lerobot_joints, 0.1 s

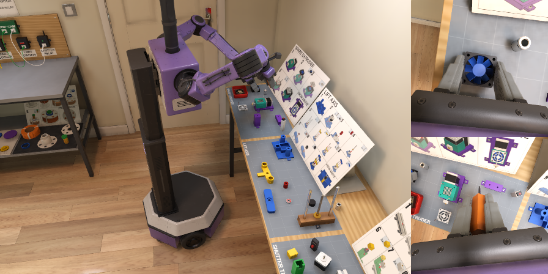R joints 138 38 47 120 79 58 44, 507 -115 234, 44 13 -89, 28 -96 0, 20. L joints 94 47 57 103 42 49 51, 574 197 19, 48 -10 -87, -20 -98 0, 49. Torso joints 755. Base. Camera -204 -1418 1119, 20 74 -64, 95 -30 -5
{"right_j1.pos": 138.5, "right_j2.pos": 37.6, "right_j3.pos": 47.3, "right_j4.pos": 120.2, "right_j5.pos": 79.1, "right_j6.pos": 58.0, "right_j7.pos": 43.6, "right_grip.pos": 21, "left_j1.pos": 94.0, "left_j2.pos": 46.8, "left_j3.pos": 57.0, "left_j4.pos": 102.5, "left_j5.pos": 42.0, "left_j6.pos": 49.2, "left_j7.pos": 51.3, "left_grip.pos": 52, "t1.pos": 755.3, "forward.pos": 0.0, "left.pos": 0.0, "turn_left.pos": 0.0}

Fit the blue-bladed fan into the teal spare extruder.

{"right_j1.pos": 138.5, "right_j2.pos": 37.6, "right_j3.pos": 47.3, "right_j4.pos": 120.3, "right_j5.pos": 79.1, "right_j6.pos": 58.0, "right_j7.pos": 43.6, "right_grip.pos": 0, "left_j1.pos": 96.6, "left_j2.pos": 47.9, "left_j3.pos": 57.0, "left_j4.pos": 104.4, "left_j5.pos": 43.9, "left_j6.pos": 50.8, "left_j7.pos": 49.4, "left_grip.pos": 41, "t1.pos": 755.3, "forward.pos": 0.0, "left.pos": 0.0, "turn_left.pos": 0.0}
